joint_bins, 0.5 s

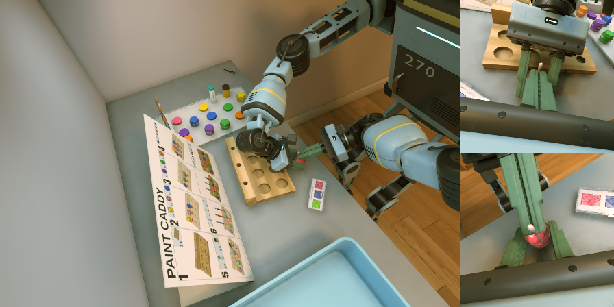R joints 97 10 -94 48 -57 98 -121, 468 -55 20, -71 27 -65, 36 93 -1, 35. L joints 111 4 -127 115 4 -84 -59, 469 -52 58, 84 -31 -44, -35 -94 0, 1. Torso joints 411. Base. Camera 818 270 683, -19 -56 -80, -90 43 -8

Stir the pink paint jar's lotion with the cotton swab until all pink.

128 128 128 127 128 128 128 72 124 122 132 125 131 124 125 0 128 128 128 128
